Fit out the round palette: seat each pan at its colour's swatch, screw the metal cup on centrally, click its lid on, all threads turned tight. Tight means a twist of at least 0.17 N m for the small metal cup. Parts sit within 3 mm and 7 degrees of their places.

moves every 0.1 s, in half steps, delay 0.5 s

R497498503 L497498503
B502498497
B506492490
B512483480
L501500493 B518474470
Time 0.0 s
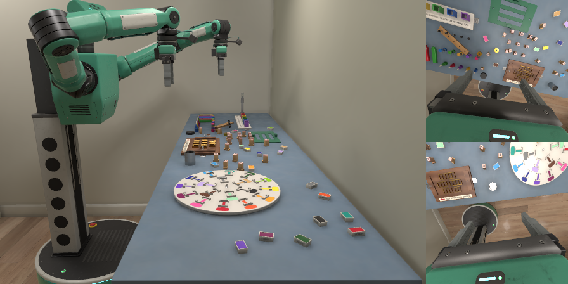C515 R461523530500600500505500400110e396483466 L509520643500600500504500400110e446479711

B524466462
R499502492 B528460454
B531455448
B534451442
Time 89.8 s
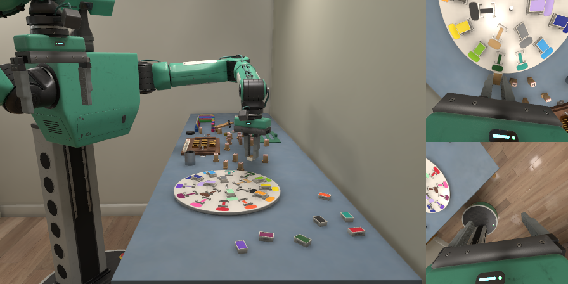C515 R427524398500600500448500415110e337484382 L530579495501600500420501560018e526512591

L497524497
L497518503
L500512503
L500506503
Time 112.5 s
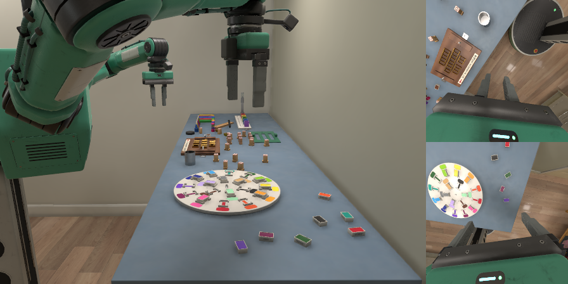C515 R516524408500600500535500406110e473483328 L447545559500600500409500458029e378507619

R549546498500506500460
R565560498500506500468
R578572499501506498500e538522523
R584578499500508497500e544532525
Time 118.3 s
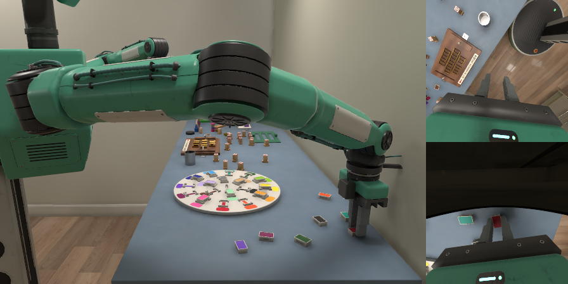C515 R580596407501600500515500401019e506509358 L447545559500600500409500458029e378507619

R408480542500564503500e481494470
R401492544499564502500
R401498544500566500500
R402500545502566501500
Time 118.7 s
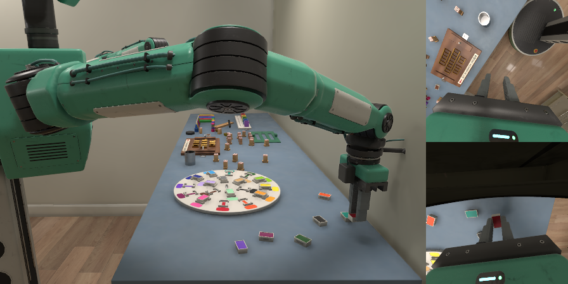C515 R578585407501600500510500400019e504504356 L447545559500600500409500458029e378507619

R400500545502566501500
R400500545502566501500
R401498544502566501500e501482508
R402498545500566503500
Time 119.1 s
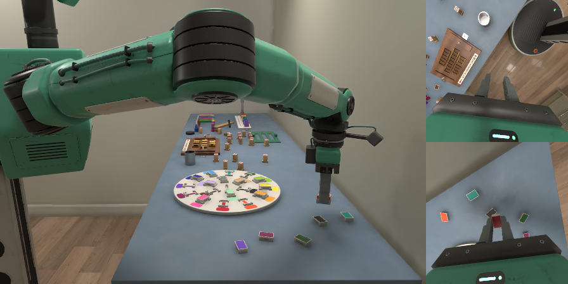C515 R560580416501600500464500407019e500500349 L447545559500600500409500458029e378507619

R401500544500566503500
R405502542500566500500
R416510538500558500500
R431518530502548501500e516494533
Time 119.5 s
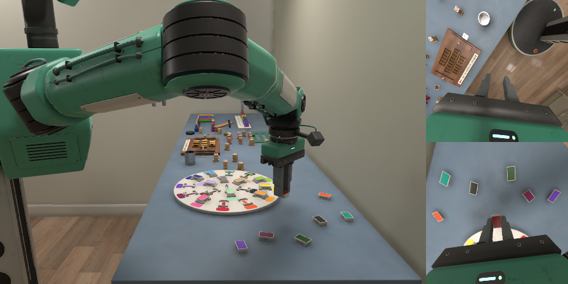C515 R535580427501600500420501441019e497497347 L447545559500600500409500458029e378507619

R455524519502536501500
R478528510500524500500
R490526502500512500500
R498520499e507524501
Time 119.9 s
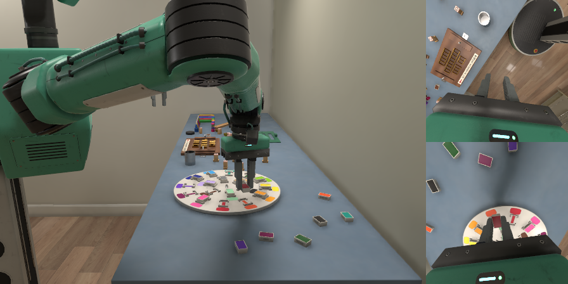C515 R514581437501600500401501486019e500494351 L447545559500600500409500458029e378507619

R498512499e505530497
R498506499e503520497
R498502499e501510498
hold
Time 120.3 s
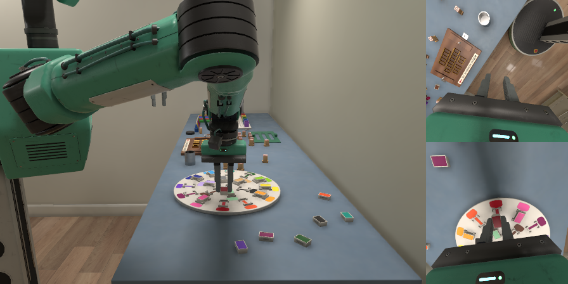C515 R506586440500600500400500509019e502495355 L447545559500600500409500458029e378507619

hold
hold
hold
hold
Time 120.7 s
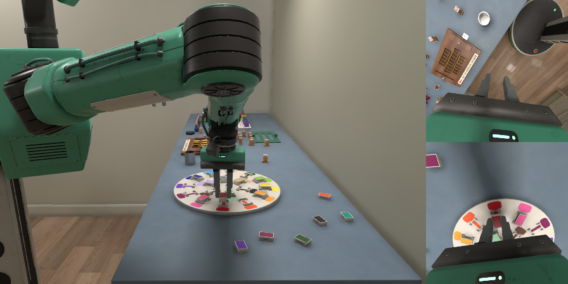C515 R506589440500600500401500510019e503499355 L447545559500600500409500458029e378507619

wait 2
R500504497
R500510497
R500512497
R498510499
R497508500
R497506500500502500511
hold
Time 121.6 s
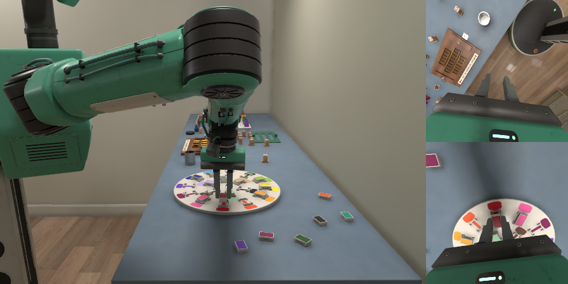C515 R506590440500600500401500510019e503500355 L447545559500600500409500458029e378507619

R498500499500500500500
hold
hold
hold
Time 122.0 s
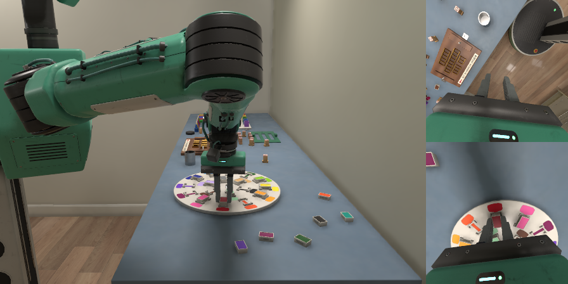C515 R506592440500600500401500510019e503501355 L447545559500600500409500458029e378507619

R498486499
R500472497
R501458487500496500500
R504450469500492500500
R508462436500488500500
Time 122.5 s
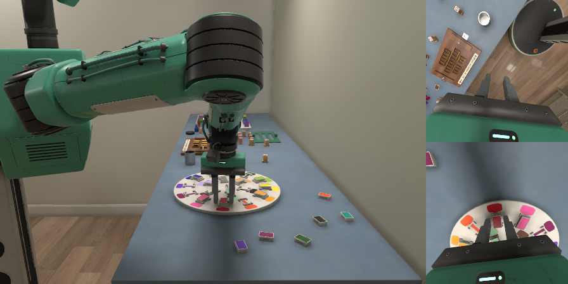C515 R506593440500600500401500511030e503501355 L447545559500600500409500458029e378507619

R513478406500484500500e437510414
R515492391500482500500e425530403
R515498388500482500500e418552405
R515500391500482500500
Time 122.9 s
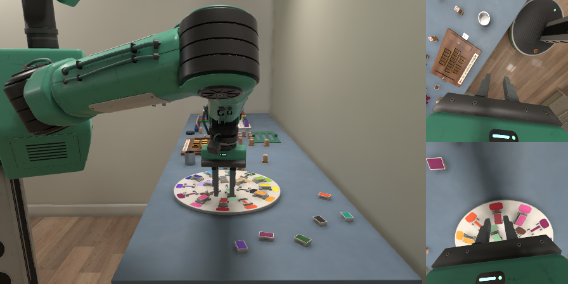C515 R507586438500600500400500509030e502500353 L447545559500600500409500458029e378507619

R516500400498482499500
R513502418498486499500
R509506438497490500500
R504510459499492502500
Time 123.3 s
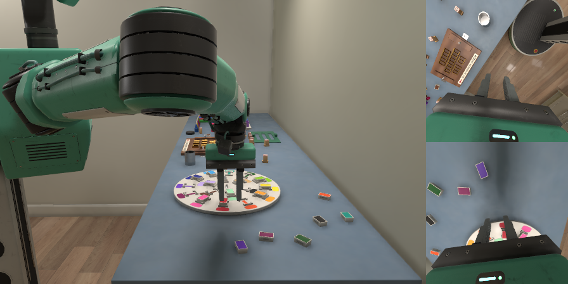C515 R510582418500600500400500496030e488502334 L447545559500600500409500458029e378507619

R501514477500496500500
R501516490
R500514497
R500510500
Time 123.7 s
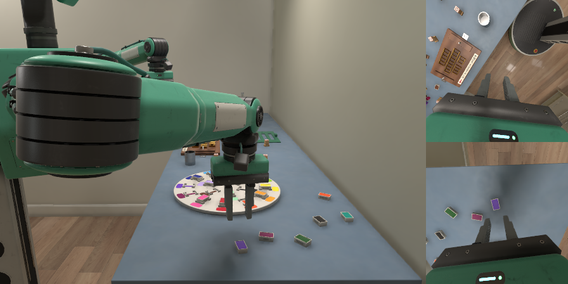C515 R513583396500600500401500484030e468514317 L447545559500600500409500458029e378507619

R499506502
hold
hold
hold
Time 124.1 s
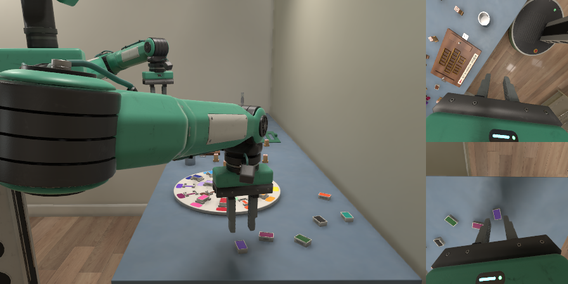C515 R514586393500600500402500482030e466515315 L447545559500600500409500458029e378507619

hold
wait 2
R497512500500498500500
R496526502
R497530500
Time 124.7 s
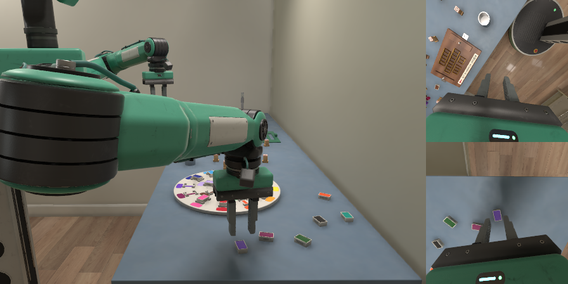C515 R514588393500600500402500482030e466515315 L447545559500600500409500458029e378507619

R497528500
R497522500
R498512499
R498504499
R497500500
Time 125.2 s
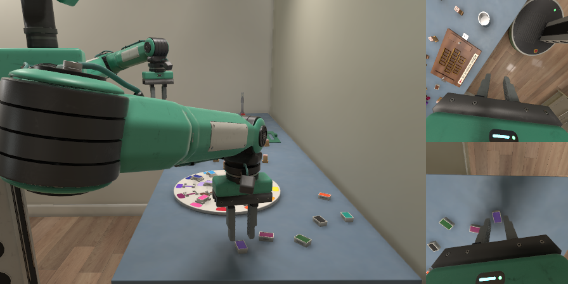C515 R514591393500600500402500481030e467516316 L447545559500600500409500458029e378507619

hold
R497498500500500500484
hold
hold
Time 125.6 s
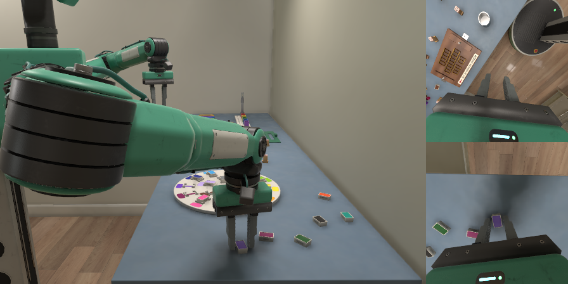C515 R514596393500600500402500481030e468516316 L447545559500600500409500458029e378507619

hold
hold
R500498500500500500494
hold
hold
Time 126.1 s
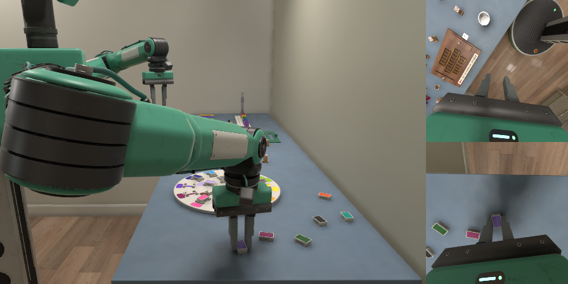C515 R513596393500600500402500481019e468516316 L447545559500600500409500458029e378507619

hold
R497486500
R497470500
R497448500498498499500
R493434508500492500500
R482440542500476500500
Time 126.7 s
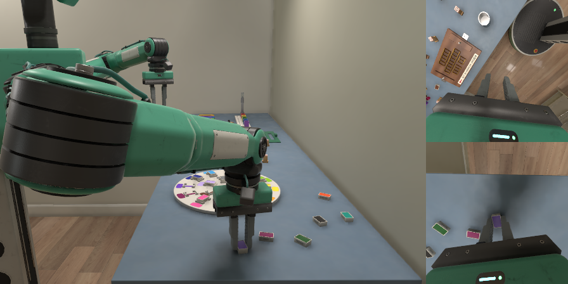C515 R514596393500600500402500481019e468516316 L447545559500600500409500458029e378507619

R467456577500460500500
R459476599500454500500
R454492608500452500500
R454498611500452500500e592462586
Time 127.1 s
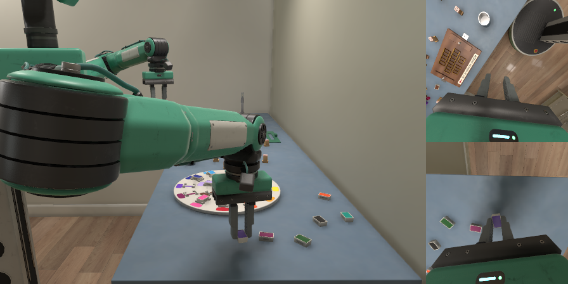C515 R513586394500600500402500479019e466516315 L447545559500600500409500458029e378507619

R452500610502452501500e589462593
R452500610502452501500e585466606
R452500610502452501500
R454498608502452501500
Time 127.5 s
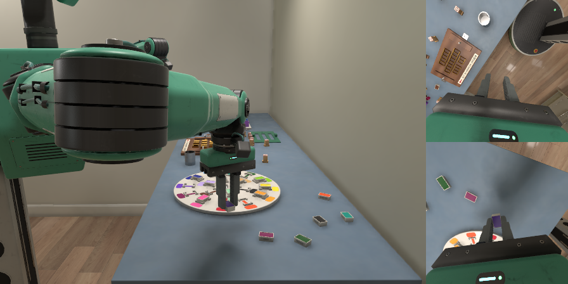C515 R506580411501600499412500452019e476511322 L447545559500600500409500458029e378507619

R454498608502454501500
R455500607501454498500e553486631
R457504601501454498500e540490630
R463512585502462501500e528500604
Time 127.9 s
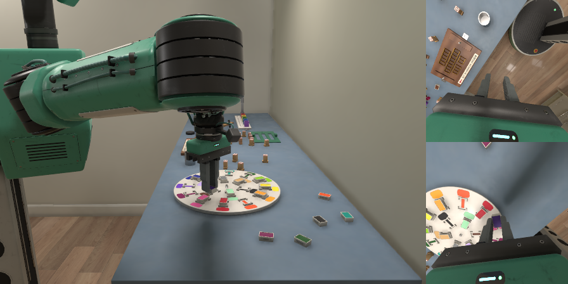C515 R495580439500600499440500420019e500502350 L447545559500600500409500458029e378507619

R472520563502470501500
R484524534503480500500
R492526512503488500500
R499524502500494500500
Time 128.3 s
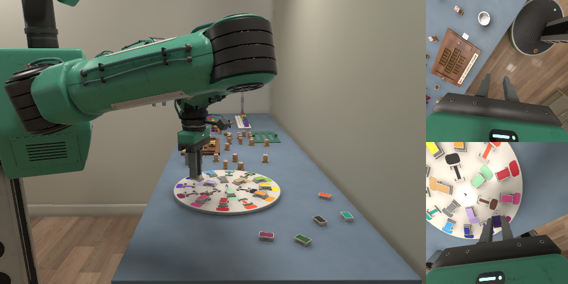C515 R486580460501600499468500405019e510499372 L447545559500600500409500458029e378507619

R498518499
R498510499
R500506497
hold
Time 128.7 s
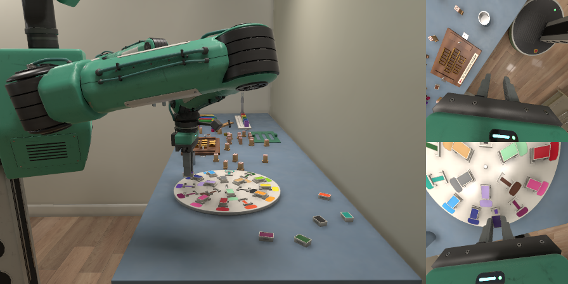C515 R481585472501600500488500401019e515501390 L447545559500600500409500458029e378507619

R500500497
hold
hold
hold
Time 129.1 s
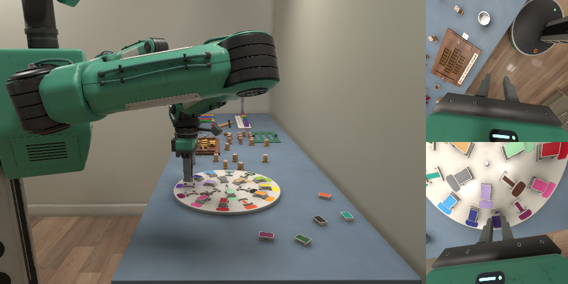C515 R481589472500600500490500401019e515504392 L447545559500600500409500458029e378507619

hold
hold
R498500496
hold
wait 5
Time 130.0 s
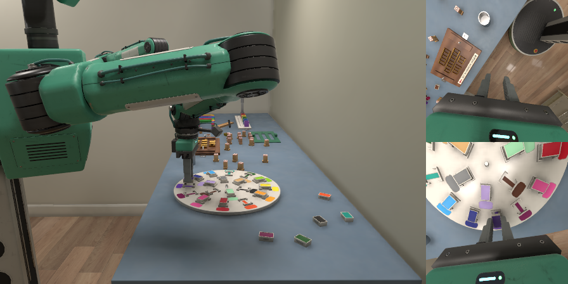C515 R481589472500600499490500401019e515504392 L447545559500600500409500458029e378507619

R501504498503500500500
R501510498
R500512497
R498510499
R498508499
R498506499500500500511
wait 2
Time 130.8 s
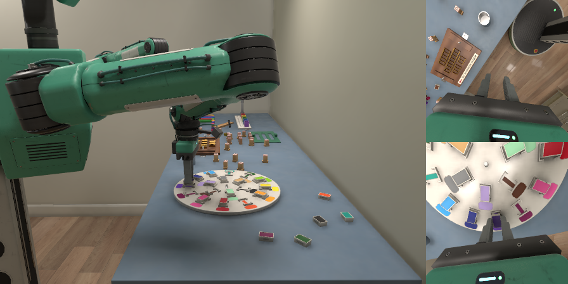C515 R481591472500600501490501401019e516506391 L447545559500600500409500458029e378507619

hold
hold
hold
R500484497
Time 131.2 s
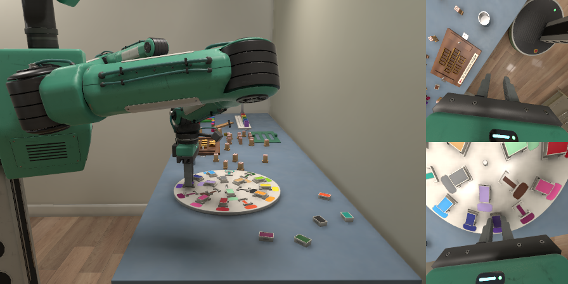C515 R481593472500600500490501401027e516506392 L447545559500600500409500458029e378507619

R501470496
R510456482500502500500
R522452463
R541464435500504500500e478478412
R558482410500504500500e468490385
R567494399500504500500e459506379
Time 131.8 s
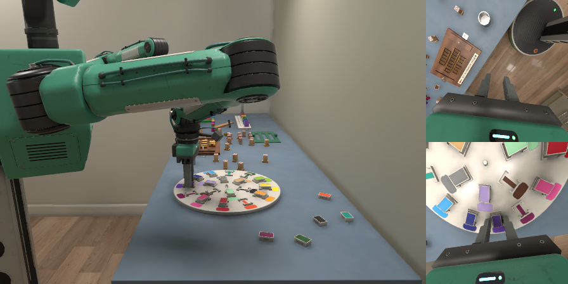C515 R482591472500600501490501401030e515505391 L447545559500600500409500458029e378507619

R568498395500504500500e451512380
R569498396498506499500
R568500398498506499500
R568500398500504500500
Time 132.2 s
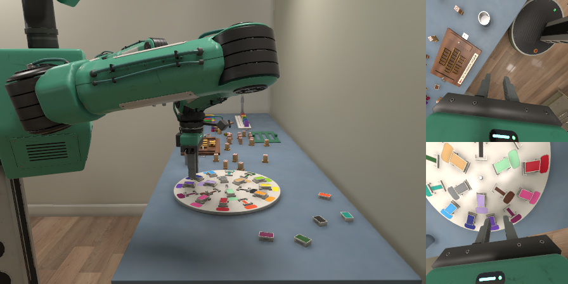C515 R487583464500600500488500401030e513501379 L447545559500600500409500458029e378507619

R568498398498504499500e441516422
R565498401498506499500e445512436
R562498405e449518445
R554502417498504499500e460514460
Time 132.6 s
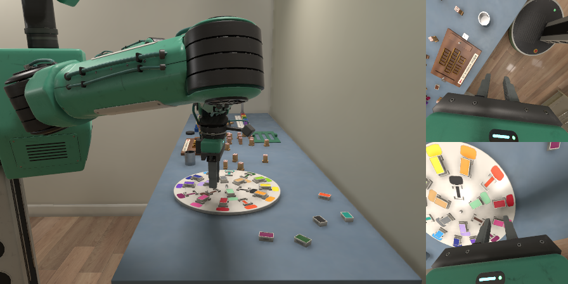C515 R502582441500600501484501401030e502503352 L447545559500600500409500458029e378507619

R544506435
R530510457498502499500
R518512473
R508514488
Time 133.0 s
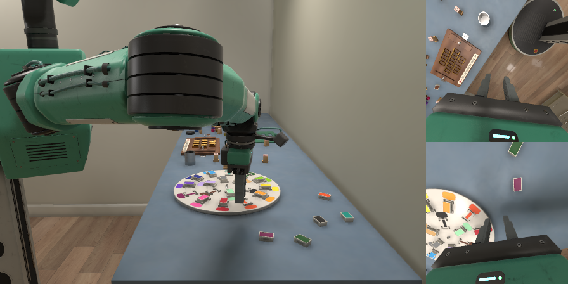C515 R517582419500600501481501402030e488507333 L447545559500600500409500458029e378507619

R500516497
R497512500
R497506500
hold
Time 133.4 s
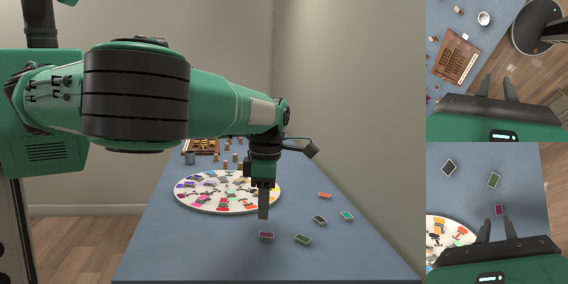C515 R528584403500600500478500402030e480511325 L447545559500600500409500458029e378507619

hold
hold
hold
hold
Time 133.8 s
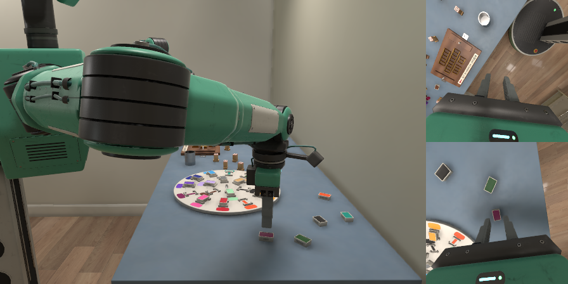C515 R528587402501600500478500402030e481511326 L447545559500600500409500458029e378507619

R499498502
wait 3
R497512500
R496526502499502502500
R499530502
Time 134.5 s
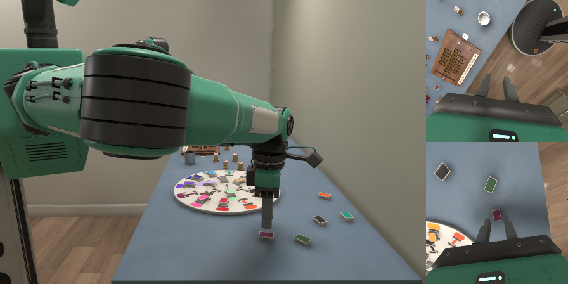C515 R528588403501600500478500402030e481511326 L447545559500600500409500458029e378507619

R500528500
R498522499
R496514499
hold
R498500499
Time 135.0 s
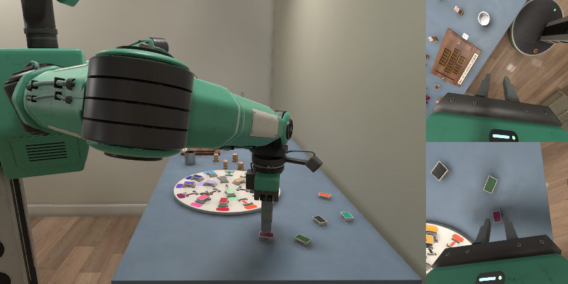C515 R528591403500600500478500402030e482512326 L447545559500600500409500458029e378507619

R500498500500500500484
hold
hold
hold
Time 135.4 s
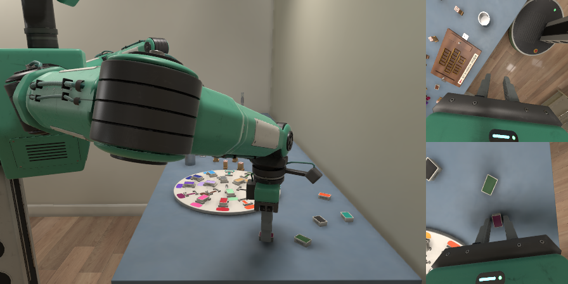C515 R528596403500600499478499403030e483513327 L447545559500600500409500458029e378507619

hold
R497498500501500498494
hold
hold
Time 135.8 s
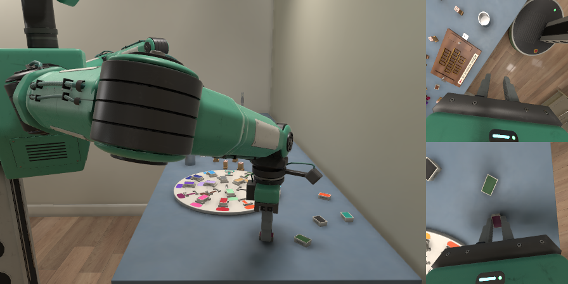C515 R528596403500600499478499403019e483513327 L447545559500600500409500458029e378507619

hold
R498486499
R498470499
R497448500500498500500e497486500
R493434508500494500500e497478500
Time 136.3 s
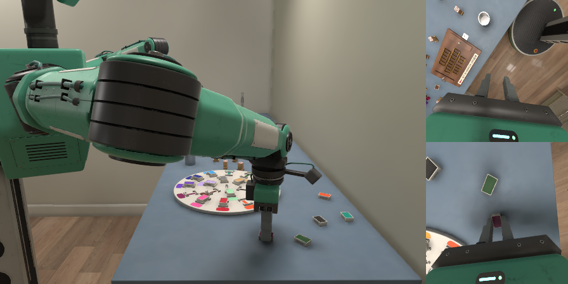C515 R528596403500600500478500403019e483513327 L447545559500600500409500458029e378507619

R470440535500486500500
R443456565499478502500
R432476584499472502500
R425492592500470500500e549476551
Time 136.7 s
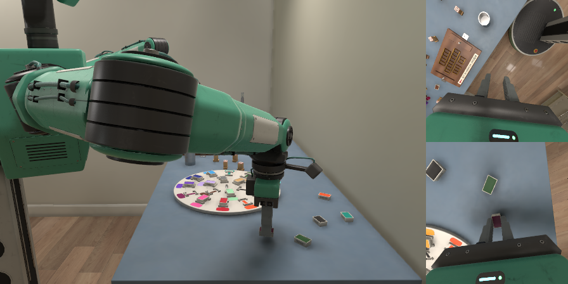C515 R528590403500600500478500402019e481512326 L447545559500600500409500458029e378507619

R423498592502472501500
R422498589502472501500
R423500592502470501500
R424500590502472501500e559478591
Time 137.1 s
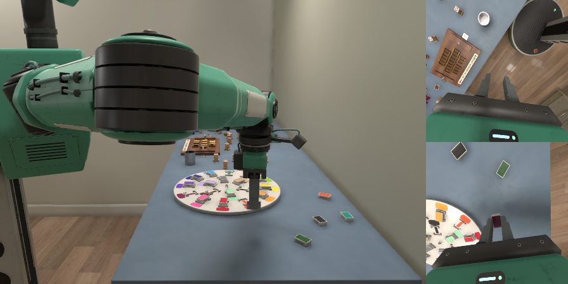C515 R518580415500600499494499400019e486508331 L447545559500600500409500458029e378507619

R427502587500474500500
R432504581501474498500
R442512566503478500500
R457520550502482501500
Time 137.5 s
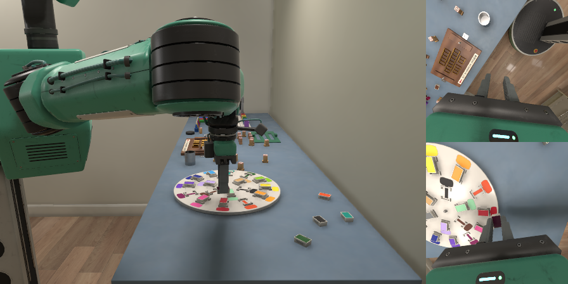C515 R503580433500600499513499401019e495504341 L447545559500600500409500458029e378507619

R474526527502488501500
R489526509502494501500e509510521
R497522500
R498516499
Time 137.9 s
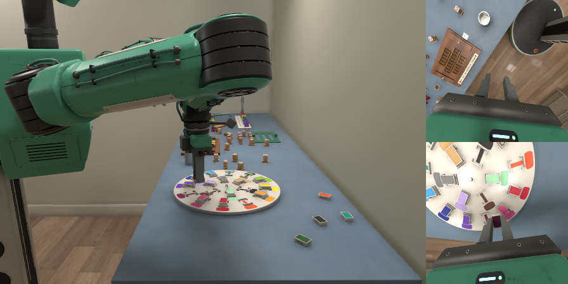C515 R488581452501600499533499406019e507500363 L447545559500600500409500458029e378507619

R500512497
R501506498
R498502499
R498500499
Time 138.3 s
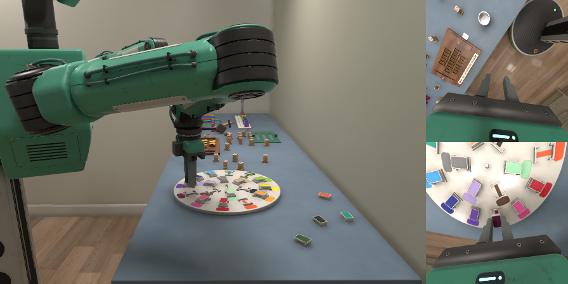C515 R483587457500600500540500409019e512503374 L447545559500600500409500458029e378507619

hold
hold
hold
hold
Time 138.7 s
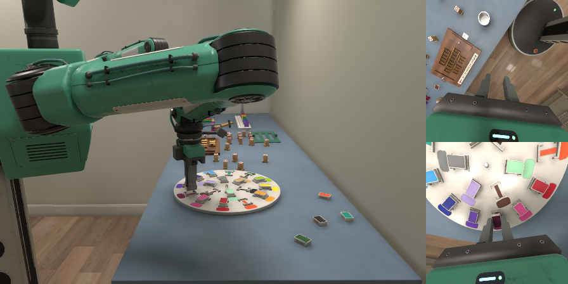C515 R484589457500600500540500408019e512504375 L447545559500600500409500458029e378507619

hold
R498498496
hold
hold
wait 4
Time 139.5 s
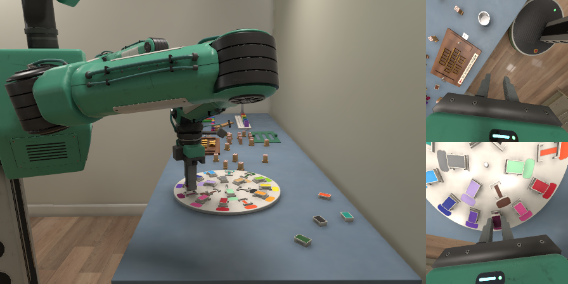C515 R483589457500600500540500408019e512504375 L447545559500600500409500458029e378507619

R498506499500498497500
R497510500
R497512500
R498510499
R500508497
R498506499500500500511
R497504497
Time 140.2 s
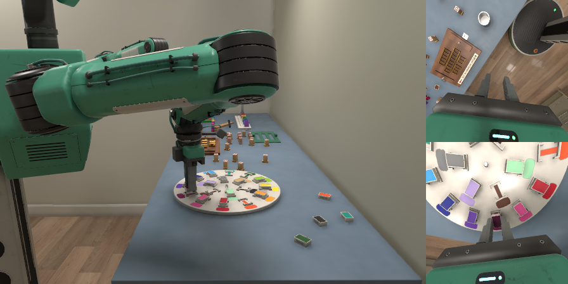C515 R483590457501600500541500409019e512504375 L447545559500600500409500458029e378507619

hold
R498500499
hold
hold
